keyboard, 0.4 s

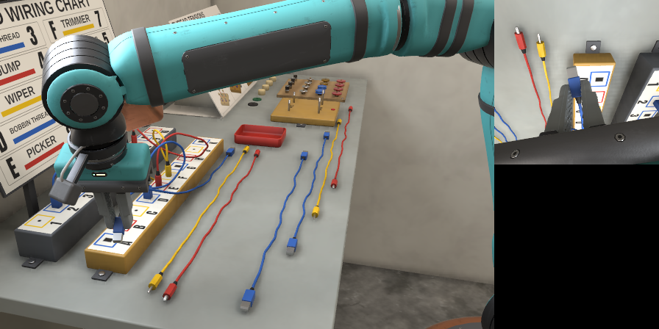R -180 354 600, 1 96 29, -100 1 1, 13. Base. Camera 455, 0 41 91, 100 0 0

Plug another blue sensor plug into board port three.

> a19 r2 w19 i28 e7 l3 x13
